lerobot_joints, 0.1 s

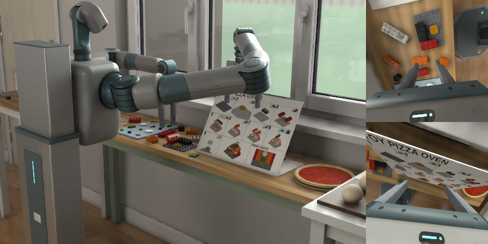R joints 107 60 -86 107 -76 105 -139, 542 -374 243, 0 0 -100, 13 -99 0, 128. L joints 93 23 -92 110 91 -88 -5, 530 38 81, 1 0 -100, -100 4 -1, 57. Torso joints 558. Base. Camera -1018 -1534 692, 70 67 -26, 69 -72 0
{"right_j1.pos": 107.4, "right_j2.pos": 60.0, "right_j3.pos": -86.5, "right_j4.pos": 106.5, "right_j5.pos": -76.1, "right_j6.pos": 105.0, "right_j7.pos": -138.7, "right_grip.pos": 100, "left_j1.pos": 92.7, "left_j2.pos": 22.7, "left_j3.pos": -92.1, "left_j4.pos": 110.3, "left_j5.pos": 91.4, "left_j6.pos": -87.8, "left_j7.pos": -5.0, "left_grip.pos": 44, "t1.pos": 558.3, "forward.pos": 0.0, "left.pos": 0.0, "turn_left.pos": 0.0}

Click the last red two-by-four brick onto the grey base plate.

{"right_j1.pos": 107.2, "right_j2.pos": 60.1, "right_j3.pos": -86.6, "right_j4.pos": 106.6, "right_j5.pos": -76.2, "right_j6.pos": 104.8, "right_j7.pos": -138.8, "right_grip.pos": 100, "left_j1.pos": 92.6, "left_j2.pos": 30.8, "left_j3.pos": -92.1, "left_j4.pos": 110.7, "left_j5.pos": 91.6, "left_j6.pos": -88.5, "left_j7.pos": -20.3, "left_grip.pos": 61, "t1.pos": 559.7, "forward.pos": 0.0, "left.pos": 0.1, "turn_left.pos": 0.0}
